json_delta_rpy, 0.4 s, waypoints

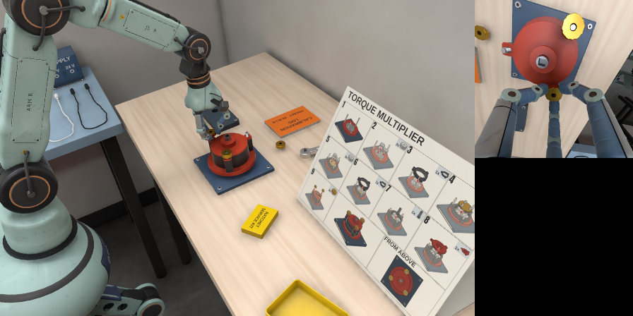R 419 54 104, 1 0 -100, -96 28 -1, 21, tips 0 -19 146, 17 8 146, -15 10 146. Base. Camera 125 -910 791, 27 74 -62, 89 -44 -14

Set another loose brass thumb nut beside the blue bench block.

{"arm": {"position": {"x": 1.8, "y": 20.2, "z": 17.8}, "rotation": {"roll": -0.1, "pitch": 0.0, "yaw": -2.8}, "grip": 0.05, "thumb": {"thumb_x": 0.0, "thumb_y": 21.4, "thumb_z": -11.4}, "index": {"index_x": -27.2, "index_y": -16.6, "index_z": -19.0}, "middle": {"middle_x": 25.9, "middle_y": -15.4, "middle_z": -18.1}}, "base": {"forward": -0.2, "left": 0.1, "turn_left": 0.0}}
